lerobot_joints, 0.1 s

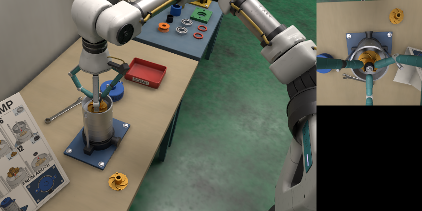R joints 121 34 -107 104 108 -83 12, 602 -110 948, 0 0 -100, 59 81 0, 25, tips 0 -20 168, 16 9 167, -16 10 167. Torso joints 262. Base. Camera 328 430 1573, 12 -69 -71, -95 -29 12
{"j1.pos": 120.7, "j2.pos": 33.9, "j3.pos": -106.9, "j4.pos": 104.4, "j5.pos": 108.1, "j6.pos": -82.7, "j7.pos": 12.3, "grip.pos": 15, "thumb_x.pos": 0.0, "thumb_y.pos": -19.7, "thumb_z.pos": 167.7, "index_x.pos": 16.2, "index_y.pos": 9.4, "index_z.pos": 167.2, "middle_x.pos": -16.2, "middle_y.pos": 9.7, "middle_z.pos": 167.0, "t1.pos": 261.7, "forward.pos": 0.0, "left.pos": 0.0, "turn_left.pos": 0.0}

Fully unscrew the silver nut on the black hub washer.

{"j1.pos": 122.7, "j2.pos": 32.9, "j3.pos": -110.3, "j4.pos": 103.9, "j5.pos": 109.9, "j6.pos": -80.3, "j7.pos": 49.8, "grip.pos": 14, "thumb_x.pos": 0.0, "thumb_y.pos": -19.7, "thumb_z.pos": 167.7, "index_x.pos": 16.4, "index_y.pos": 9.5, "index_z.pos": 167.3, "middle_x.pos": -16.2, "middle_y.pos": 9.8, "middle_z.pos": 166.9, "t1.pos": 264.3, "forward.pos": 0.0, "left.pos": 0.0, "turn_left.pos": 0.0}
